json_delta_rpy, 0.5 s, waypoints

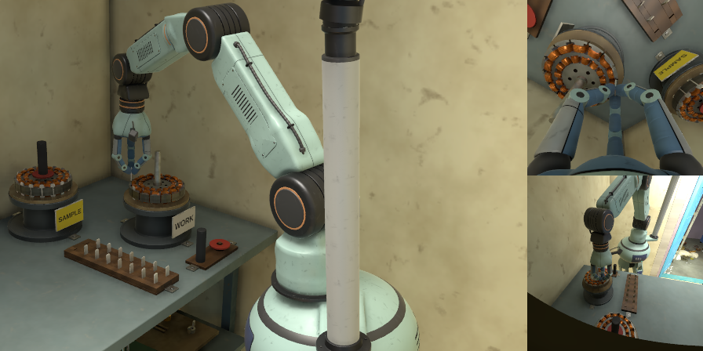R 419 -393 181, 0 0 -100, 97 -22 0, 1, tips 0 -7 146, 6 5 145, -10 6 147. Base. Camera 6 1157 806, 5 -93 -37, -99 -8 7

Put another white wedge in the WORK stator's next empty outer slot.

{"arm": {"position": {"x": -3.9, "y": -6.2, "z": -1.4}, "rotation": {"roll": -0.5, "pitch": 0.3, "yaw": 1.6}, "grip": 0.00, "thumb": {"thumb_x": 0.0, "thumb_y": 8.6, "thumb_z": -4.3}, "index": {"index_x": -6.3, "index_y": -8.4, "index_z": -4.8}, "middle": {"middle_x": 0.2, "middle_y": -0.1, "middle_z": 0.0}}}
